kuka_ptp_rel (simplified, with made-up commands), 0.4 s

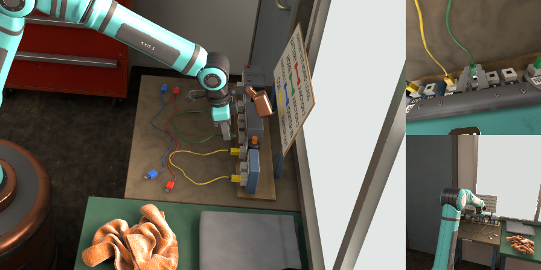R joints 3 14 100 1 50 -3, 836 -34 54, 28 0 -96, 0 100 0, 15. Camera 672 -1550 1312, 5 77 -64, 99 2 10

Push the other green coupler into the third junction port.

PTP_REL {A1 0.04, A2 0.34, A3 -0.40, A4 0.01, A5 0.07, A6 -0.04}
GRIP(0.0)
